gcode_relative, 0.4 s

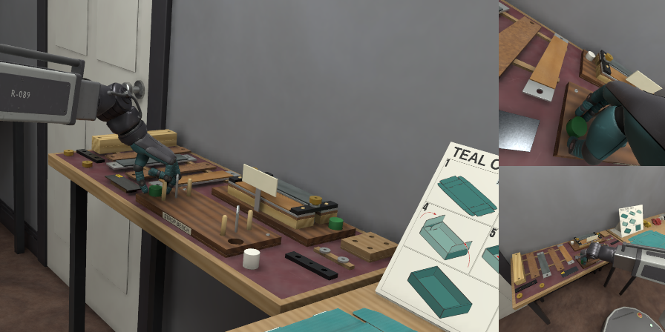R 532 391 36, 0 3 -100, 100 -6 0, 34, tips 14 23 122, 24 72 123, 6 71 123, -9 30 72, -18 31 64. Base. Camera 149 -1017 527, 38 88 -28, 92 -37 9

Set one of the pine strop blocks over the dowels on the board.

G91 G1 X-1.5 Y-0.2 Z14.7 A0.0 B0.0 C0.0 S34.0
M100 (ring) 0.1 1.6 5.4
M100 (little) -0.4 0.9 1.0
